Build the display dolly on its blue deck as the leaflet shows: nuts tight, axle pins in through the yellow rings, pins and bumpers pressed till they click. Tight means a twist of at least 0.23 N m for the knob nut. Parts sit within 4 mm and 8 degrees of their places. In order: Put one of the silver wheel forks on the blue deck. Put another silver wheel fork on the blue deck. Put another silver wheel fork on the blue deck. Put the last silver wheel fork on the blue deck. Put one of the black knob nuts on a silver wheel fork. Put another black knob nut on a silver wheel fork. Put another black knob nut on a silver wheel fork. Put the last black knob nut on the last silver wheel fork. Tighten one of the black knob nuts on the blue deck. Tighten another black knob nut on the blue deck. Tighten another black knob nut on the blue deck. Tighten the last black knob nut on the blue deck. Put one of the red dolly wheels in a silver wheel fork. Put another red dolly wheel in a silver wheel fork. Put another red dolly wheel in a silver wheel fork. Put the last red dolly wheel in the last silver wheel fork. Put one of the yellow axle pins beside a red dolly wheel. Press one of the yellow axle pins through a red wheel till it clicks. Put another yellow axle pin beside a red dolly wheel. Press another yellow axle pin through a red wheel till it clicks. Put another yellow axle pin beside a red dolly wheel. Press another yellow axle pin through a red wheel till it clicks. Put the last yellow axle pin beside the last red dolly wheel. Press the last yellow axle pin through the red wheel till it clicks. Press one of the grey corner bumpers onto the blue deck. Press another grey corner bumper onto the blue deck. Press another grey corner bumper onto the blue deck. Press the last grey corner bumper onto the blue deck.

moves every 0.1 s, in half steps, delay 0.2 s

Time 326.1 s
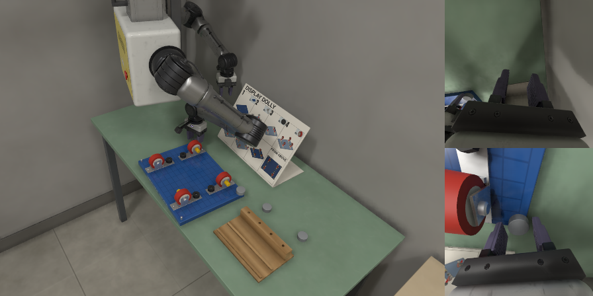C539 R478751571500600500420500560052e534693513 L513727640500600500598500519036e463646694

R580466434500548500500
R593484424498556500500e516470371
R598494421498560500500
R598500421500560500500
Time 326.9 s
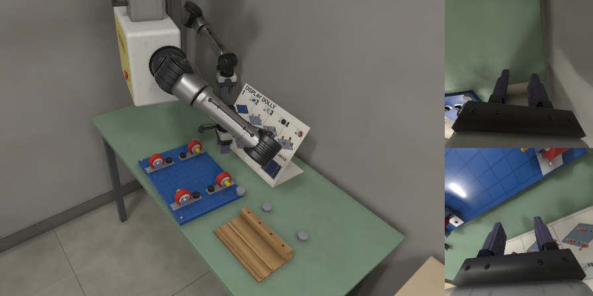C539 R513742544499600500481500598053e539678471 L513727639500600500598500519036e463646694

R593500416500560500500
R589500411498562498500
R586500407498562498500
R584500405500562500500
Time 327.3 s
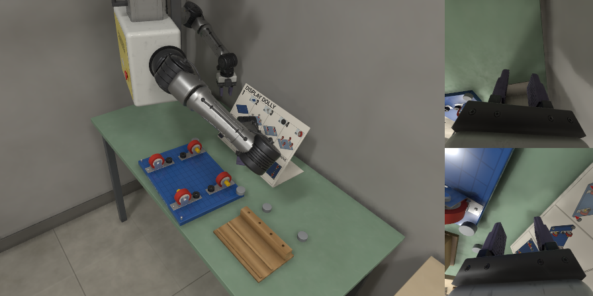C539 R533742526499600500525500597053e534668451 L513727639500600500598500519036e463646694

R578500402500562500500
R575500399500562500500
R569500397500562500500
R568500392500562500500
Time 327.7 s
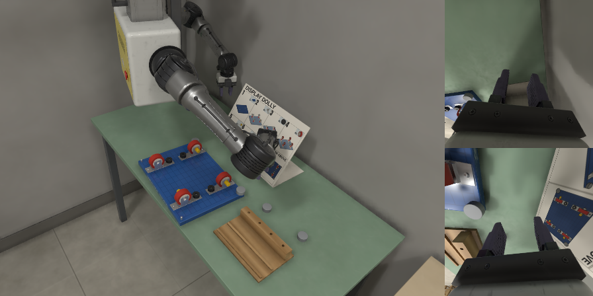C539 R550742505500600500566500575053e526660437 L513727639500600500598500519036e463646694

R564500392500562498500
R560500389498562498500
R558500389498562500500e484476482
R560500389500562500500e491480489
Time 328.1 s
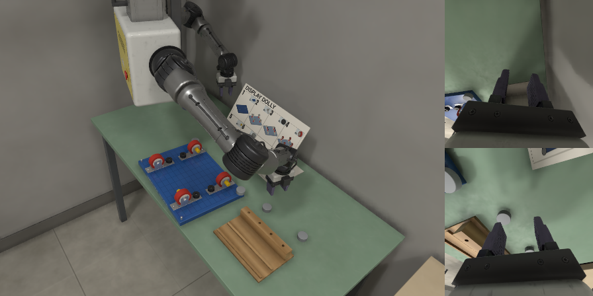C539 R565742481500600501593500537053e520653429 L513727639500600500598500519036e463646694

R562502390500562500500
R555508393500560500500
R550522404498554500500
R541534421498544500500
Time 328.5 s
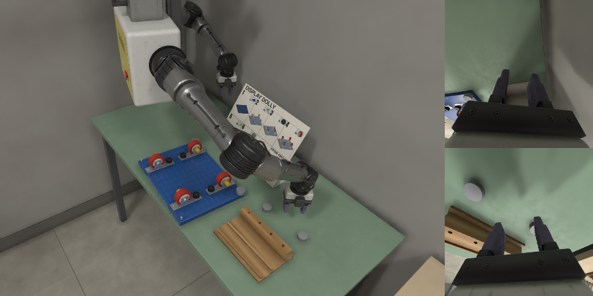C539 R577742457500600501600500491053e518649427 L513727639500600500598500519036e463646694

R525540453500526500500
R511536481500510498500
R503522496498502498500
R500506500498500500500
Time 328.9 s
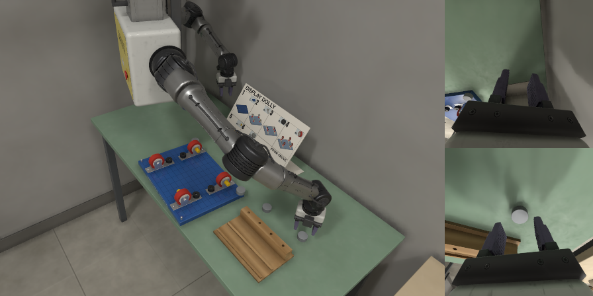C539 R585749443500600501593501464053e520654430 L513727639500600500598500519036e463646694

hold
hold
hold
R500502502
